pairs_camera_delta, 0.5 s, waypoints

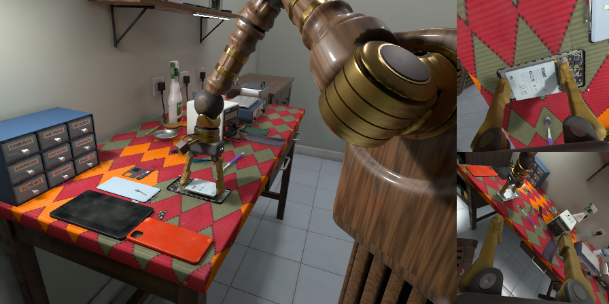R 319 -169 788, -94 31 14, -12 -68 72, 100. L -68 84 742, -10 96 27, -93 -19 32, 88. Camera 401, 5 -92 -40

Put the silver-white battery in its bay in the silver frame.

R: position x=+0 y=+0 z=+0 | L: position x=+0 y=+5 z=+3 rotation rx=-4.7 ry=-0.8 rz=+1.6 grip=+12
